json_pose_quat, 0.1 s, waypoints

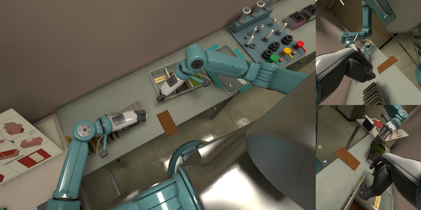R 392 72 75, 1 -2 -100, -5 100 -2, 36, tips 15 12 112, 15 82 113, 6 44 74. L 336 232 98, 3 -39 -92, -8 92 -40, 14, tips 15 -32 125, 21 -62 126, 4 -62 125. Base. Camera 134 204 786, 32 -9 -94, -40 -91 -5
{"right": {"position": [0.392, 0.072, 0.075], "rotation": [0.002, -0.026, 1.000, -0.010], "gripper": 0.036, "thumb": [0.015, 0.012, 0.112], "index": [0.015, 0.082, 0.113], "middle": [0.006, 0.044, 0.074]}, "left": {"position": [0.336, 0.232, 0.098], "rotation": [0.007, -0.041, 0.979, -0.202], "gripper": 0.014, "thumb": [0.015, -0.032, 0.125], "index": [0.021, -0.062, 0.126], "middle": [0.004, -0.062, 0.125]}, "base": [0.000, 0.000, 0.000]}

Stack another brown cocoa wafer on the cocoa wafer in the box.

{"right": {"position": [0.350, 0.130, 0.046], "rotation": [0.001, -0.035, 0.999, -0.002], "thumb": [0.015, 0.013, 0.111]}, "left": {"position": [0.371, 0.292, 0.096], "rotation": [0.002, -0.063, 0.996, -0.065], "gripper": 0.015, "thumb": [0.015, -0.033, 0.125]}}
